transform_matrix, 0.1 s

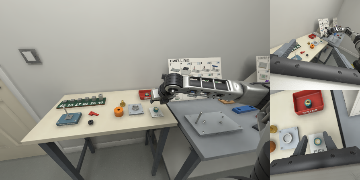R 442 -343 74, 53 -16 -83, -30 -96 -1, 47. L 431 265 355, 25 -95 -19, -97 -25 -1, 110. Base. Head -27 31. Camera 120 -41 399, 77 -39 -51, -45 -89 0
right matrix: 0.792 -0.296 0.534 0.442 -0.249 -0.955 -0.160 -0.343 0.558 -0.006 -0.830 0.074; gripper: 0.047
left matrix: 0.040 -0.967 0.250 0.431 -0.184 -0.253 -0.950 0.265 0.982 -0.008 -0.188 0.355; gripper: 0.110
base: 0.000 0.000 0.000
head: -0.467 0.534

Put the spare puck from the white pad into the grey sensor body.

right matrix: 0.796 -0.297 0.528 0.433 -0.251 -0.955 -0.159 -0.341 0.551 -0.006 -0.835 0.072
left matrix: 0.041 -0.967 0.250 0.431 -0.184 -0.254 -0.950 0.265 0.982 -0.008 -0.189 0.355
head: -0.465 0.534
